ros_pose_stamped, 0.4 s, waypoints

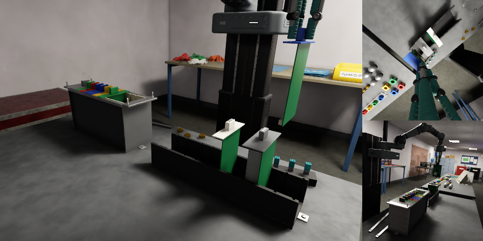R 552 361 411, 1 0 -100, 0 -100 0, 19. Base. Camera 1069 476 408, -74 -57 -36, -62 79 2
pose: {position: {x: 0.5518, y: 0.3607, z: 0.4110}, orientation: {x: -1.000, y: 0.001, z: -0.004, w: 0.000}}
gripper: {position: 0.0195}
base: {forward: 0.0000, left: 0.0000, turn_left: 0.000}

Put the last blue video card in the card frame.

pose: {position: {x: 0.5510, y: 0.2075, z: 0.4129}, orientation: {x: -1.000, y: 0.001, z: 0.001, w: 0.000}}
gripper: {position: 0.0000}
base: {forward: 0.0000, left: -0.0001, turn_left: 0.000}
